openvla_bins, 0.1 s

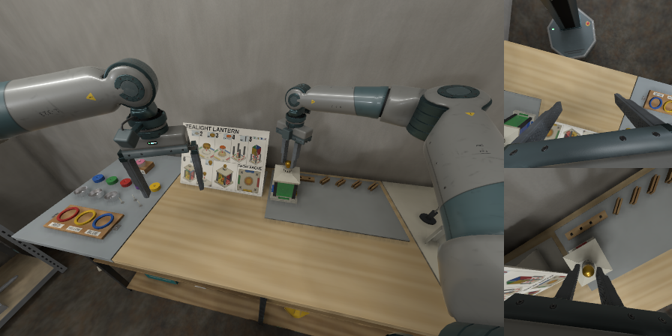R 151 -24 718, 0 79 62, 65 47 -60, 39. L -208 54 466, 0 79 62, -98 13 -17, 128. Base. Camera 613, 0 -78 -62

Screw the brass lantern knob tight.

128 128 129 128 97 103 79 128 128 128 128 128 128 255 128 128 128
